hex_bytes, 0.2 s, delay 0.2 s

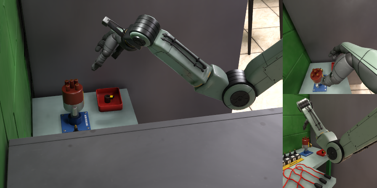R -132 753 1327, -63 78 7, 11 0 99, 87, tips 20 3 148, 31 109 150, 8 109 150, -14 48 80. Camera 1031, 0 56 83, 100 -1 0

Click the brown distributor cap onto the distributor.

done
